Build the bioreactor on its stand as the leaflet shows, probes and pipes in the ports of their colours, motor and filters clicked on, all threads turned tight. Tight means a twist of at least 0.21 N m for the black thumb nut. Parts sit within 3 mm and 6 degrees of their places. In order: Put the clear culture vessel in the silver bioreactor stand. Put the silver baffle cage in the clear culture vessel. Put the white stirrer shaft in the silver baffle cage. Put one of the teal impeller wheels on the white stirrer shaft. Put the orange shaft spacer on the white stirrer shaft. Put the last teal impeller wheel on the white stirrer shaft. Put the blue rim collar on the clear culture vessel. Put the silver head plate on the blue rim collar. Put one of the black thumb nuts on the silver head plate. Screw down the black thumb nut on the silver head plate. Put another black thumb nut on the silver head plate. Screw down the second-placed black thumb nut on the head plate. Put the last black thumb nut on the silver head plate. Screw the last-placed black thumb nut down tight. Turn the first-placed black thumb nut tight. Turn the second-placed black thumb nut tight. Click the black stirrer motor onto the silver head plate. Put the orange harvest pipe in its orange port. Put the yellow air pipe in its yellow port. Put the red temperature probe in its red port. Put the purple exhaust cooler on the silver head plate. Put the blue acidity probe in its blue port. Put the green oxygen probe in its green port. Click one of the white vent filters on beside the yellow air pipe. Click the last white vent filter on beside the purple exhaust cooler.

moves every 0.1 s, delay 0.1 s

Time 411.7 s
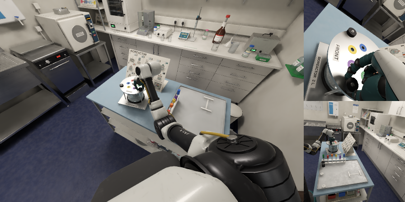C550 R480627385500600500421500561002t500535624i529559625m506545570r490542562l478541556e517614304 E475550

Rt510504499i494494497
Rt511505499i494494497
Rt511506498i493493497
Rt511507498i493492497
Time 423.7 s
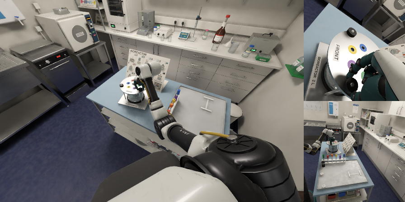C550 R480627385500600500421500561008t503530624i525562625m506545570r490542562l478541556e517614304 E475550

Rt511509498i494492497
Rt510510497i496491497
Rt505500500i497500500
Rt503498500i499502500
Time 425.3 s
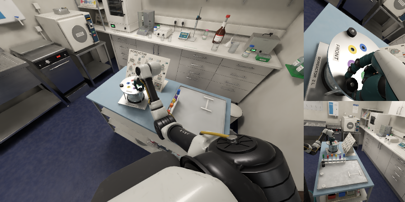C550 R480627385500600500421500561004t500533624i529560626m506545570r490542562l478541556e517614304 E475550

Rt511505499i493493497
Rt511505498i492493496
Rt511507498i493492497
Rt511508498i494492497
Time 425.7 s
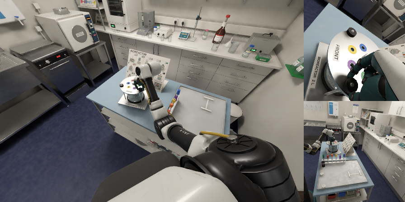C550 R480627385500600500421500561011t506529624i523564626m506545570r490542562l478541556e517614304 E475550

Rt509509497i495491497
Rt508510497
Rt503499499i498501499
Rt501496500i499504500
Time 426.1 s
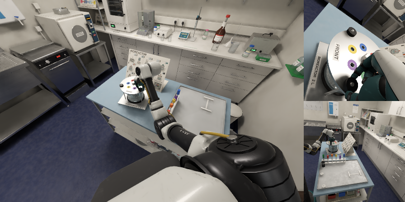C550 R480627385500600500421500561013t514527624i515565625m506545570r490542562l478541556e517614304 E475550

Rt500496500i501504500
Rt495498500i505502500
Rt488502500i511498500
Rt485506500i514494500
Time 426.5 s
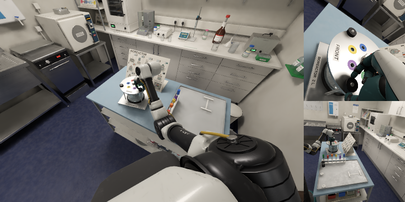C550 R480627385500600500421500561019t511523624i519569625m506545570r490542562l478541556e517614304 E475550

Rt488508500i512492500
Rt496509499i505492499
Rt503510499i497491498
Rt508510499i493490497
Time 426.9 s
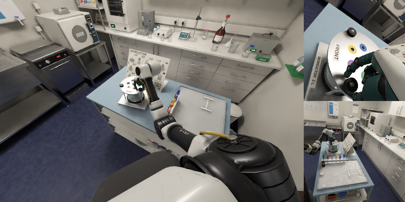C550 R480627385500600500421500561005t498532624i532560625m506545570r490542562l478541556e517614304 E475550

Rt509506500i494492498
Rt508504500i495493498
Rt509504500i495494498
Rt509504499i494494497
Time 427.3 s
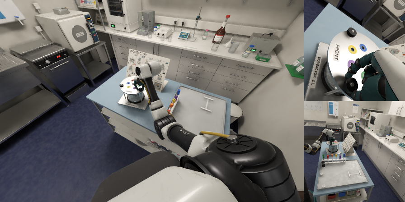C550 R480627385500600500421500561004t501533624i528559625m506545570r490542562l478541556e517614304 E475550

Rt511505498i494494497
Rt511506498i493494497
Rt511507498i493493497
Rt510508498
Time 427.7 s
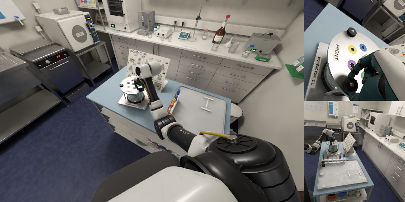C550 R480627385500600500421500561011t507529624i521563625m506545570r490542562l478541556e517614304 E475550

Rt509509498i496491498
Rt504499500i497500500
Rt503497500i499503500
Rt501496500i500504500
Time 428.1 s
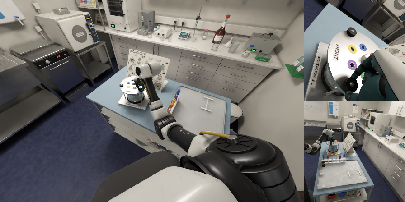C550 R480627385500600500421500561014t513526624i515566626m506545570r490542562l478541556e517614304 E475550

Rt498497500i503503500
Rt491500500i509500500
Rt486505500i514496500
Rt485508500i513493500
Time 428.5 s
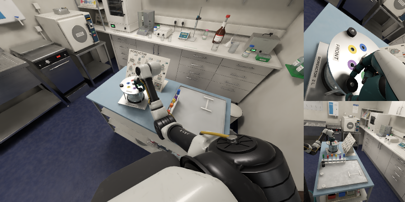C550 R480627385500600500421500561018t508523624i522568626m506545570r490542562l478541556e517614304 E475550

Rt492508499i507492499
Rt501509499i500491499
Rt507510499i495490498
Rt508509499i494490497
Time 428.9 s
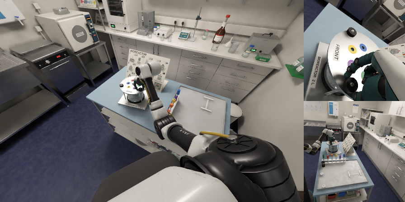C550 R480627385500600500421500561003t499533624i531559625m506545570r490542562l478541556e517614304 E475550

Rt508505500i494493498
Rt509504500i495494498
Rt509504499i494494497
Rt510505499i494494497
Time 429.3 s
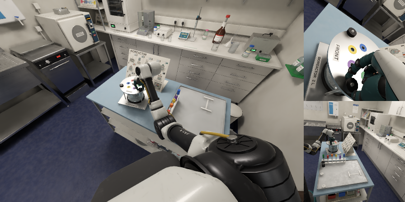C550 R480627385500600500421500561005t501532624i528560626m506545570r490542562l478541556e517614304 E475550

Rt511505498i493494497
Rt512507498i493493497
Rt512508498i494493497
Ri495491497
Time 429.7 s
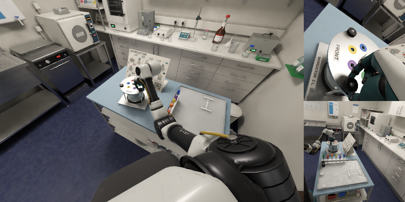C550 R480627385500600500421500561012t508528624i520564625m506545570r490542562l478541556e517614304 E475550

Rt508510497
Rt503499500i498502500
Rt502496500i500504500
Rt500497500i501504500
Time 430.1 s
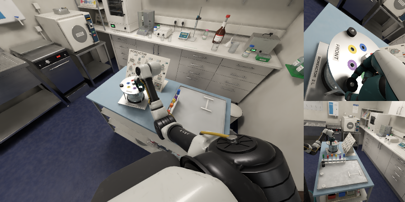C550 R480627385500600500421500561015t513525624i515566625m506545570r490542562l478541556e517614304 E475550

Rt494499500i506502500
Rt488503500i512498500
Rt485507500i515493500
Rt489508500i510492500
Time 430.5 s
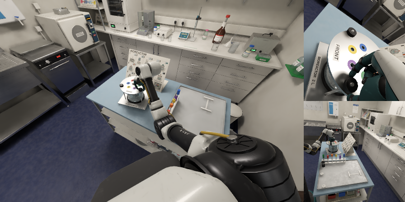C550 R480627385500600500421500561017t505524624i525568625m506545570r490542562l478541556e517614304 E475550

Rt497509499i503492499
Rt505510499i496491498
Rt509510499i494490498
Rt509506500
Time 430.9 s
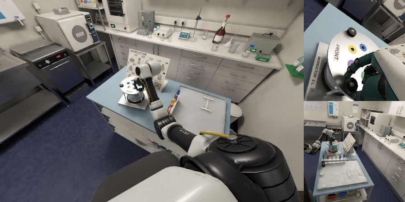C550 R480627385500600500421500561003t499534624i530559625m506545570r490542562l478541556e517614304 E475550

Rt509505500i495493498
Rt509505499i494493497
Rt510505499i493494497
R500499498t511505499i493494497
Rt512506498i493493497
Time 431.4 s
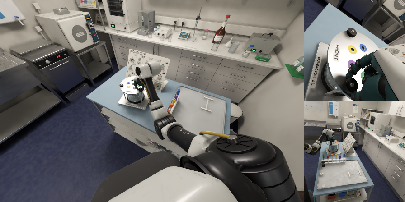C550 R480627385500600500421500561007t502531624i526561626m506545570r490542562l478541556e517614304 E475550

Rt513508498i494492497
Rt512509498i495491497
Rt510510497
Rt505499500i497501500
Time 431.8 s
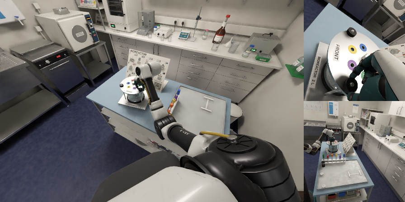C550 R480627385500600500421500561013t509527624i518565626m506545570r490542562l478541556e517614304 E475550

Rt504496500i499503500
Rt503496500i499504500
Rt498497499i504502499
Rt490501500i510499500
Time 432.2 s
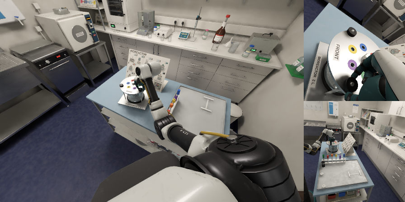C550 R480627385500600500421500561018t514524624i515568626m506545570r490542562l478541556e517614304 E475550

Rt485506500i514495500
Rt486508500i512492500
Rt494509500i506492499
Rt503509500i499491499
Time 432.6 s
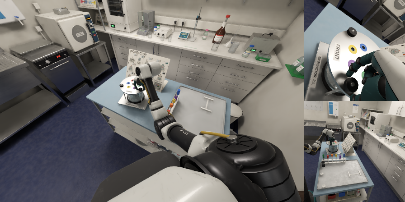C550 R480627385500600500421500561012t499527624i530564626m506545570r490542562l478541556e517614304 E475550

Rt508510500i494490498
Rt510507500
hold
Rt509506499i495493497
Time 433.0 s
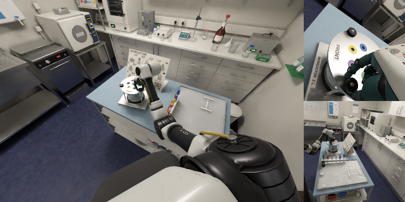C550 R480627385500600500421500561004t500533624i529559626m506545570r490542562l478541556e517614304 E475550

Rt509505499i494493497
Rt510505499i494493497
Rt511505499i494493497
Rt511506498i494493497
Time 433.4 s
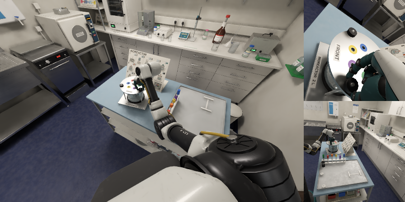C550 R480627385500600500421500561008t502530624i526561626m506545570r490542562l478541556e517614304 E475550

Rt511507498i494493497
Rt510508498
Rt505499500i498500499
Rt503497500i499502499
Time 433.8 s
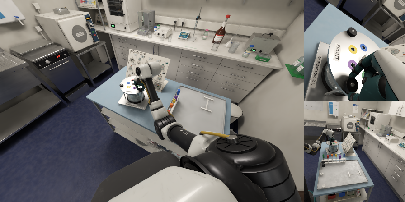C550 R480627385500600500421500561012t507528624i520564626m506545570r490542562l478541556e517614304 E475550

Rt502496500i500504500
Rt499497500i502503500
Rt494500500i506500500
Rt490504500i509496500
